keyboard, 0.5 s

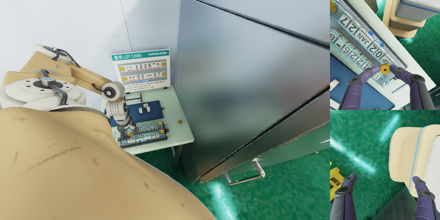R 212 923 -296, 0 100 0, -73 0 68, 126, tips 0 -74 146, 0 74 147. L -198 586 301, 0 100 0, -48 0 -88, 19, tips 0 19 145, 0 -17 146. Base. Head 43 50. Camera 1519, 0 77 64, 100 0 0

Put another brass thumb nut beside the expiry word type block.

L> a42 f4 s14 q20 x15 thumb 0 5 2 index 0 -7 2
